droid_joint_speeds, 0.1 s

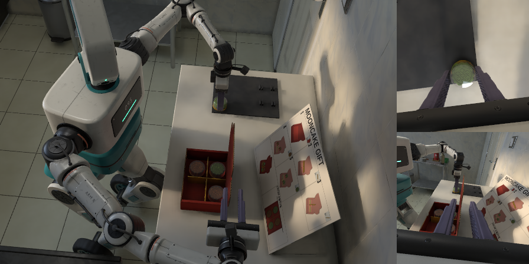R joints 89 31 -63 30 145 -111 -82, 554 -180 275, -25 93 -26, 97 26 0, 30. L joints 122 77 -122 123 93 -85 59, 367 350 35, 3 1 -100, 27 -96 0, 56. Torso joints 255. Base. Camera 613 -734 1256, -18 58 -79, 94 34 4

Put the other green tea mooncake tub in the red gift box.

[0.01, -0.02, -0.01, -0.04, -0.01, -0.01, -0.01, 0.77, 0.20, -0.07, 0.27, -0.05, 0.32, -0.35, 0.03, 0.60, 0.000, 0.000, 0.000, 0.00]
